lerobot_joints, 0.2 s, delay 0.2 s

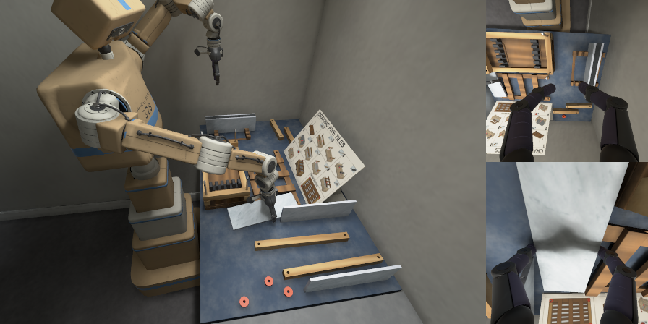R joints 78 22 -121 50 -43 12 33, 519 -298 21, 17 11 -98, -7 99 10, 95, tips 0 -57 146, 0 55 147. L joints 133 21 -110 95 -84 39 69, 386 203 394, 0 0 -100, 0 100 0, 36, tips 0 27 146, 0 -26 146. Torso joints 586. Base. Camera 263 -832 821, 18 71 -68, 97 -23 2
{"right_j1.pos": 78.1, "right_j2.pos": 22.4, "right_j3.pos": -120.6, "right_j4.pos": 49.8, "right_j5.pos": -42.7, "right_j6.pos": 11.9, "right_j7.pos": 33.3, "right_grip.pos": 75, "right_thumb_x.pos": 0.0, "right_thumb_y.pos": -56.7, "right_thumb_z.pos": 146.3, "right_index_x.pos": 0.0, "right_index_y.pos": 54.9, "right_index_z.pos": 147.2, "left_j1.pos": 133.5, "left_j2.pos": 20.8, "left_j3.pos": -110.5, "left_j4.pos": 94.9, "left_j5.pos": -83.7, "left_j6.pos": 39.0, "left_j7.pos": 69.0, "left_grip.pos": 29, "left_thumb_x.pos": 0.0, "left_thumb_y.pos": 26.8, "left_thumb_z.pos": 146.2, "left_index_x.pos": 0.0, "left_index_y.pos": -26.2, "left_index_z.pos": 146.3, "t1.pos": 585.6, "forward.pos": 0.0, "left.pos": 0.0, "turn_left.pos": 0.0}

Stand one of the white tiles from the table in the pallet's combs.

{"right_j1.pos": 78.7, "right_j2.pos": 22.7, "right_j3.pos": -120.6, "right_j4.pos": 50.9, "right_j5.pos": -43.5, "right_j6.pos": 11.0, "right_j7.pos": 33.8, "right_grip.pos": 63, "right_thumb_x.pos": 0.0, "right_thumb_y.pos": -25.6, "right_thumb_z.pos": 143.9, "right_index_x.pos": 0.0, "right_index_y.pos": 7.6, "right_index_z.pos": 139.3, "left_j1.pos": 133.5, "left_j2.pos": 20.8, "left_j3.pos": -110.4, "left_j4.pos": 94.9, "left_j5.pos": -83.7, "left_j6.pos": 39.0, "left_j7.pos": 69.0, "left_grip.pos": 29, "left_thumb_x.pos": 0.0, "left_thumb_y.pos": 26.8, "left_thumb_z.pos": 146.2, "left_index_x.pos": 0.0, "left_index_y.pos": -26.2, "left_index_z.pos": 146.3, "t1.pos": 585.5, "forward.pos": 0.0, "left.pos": 0.0, "turn_left.pos": 0.0}
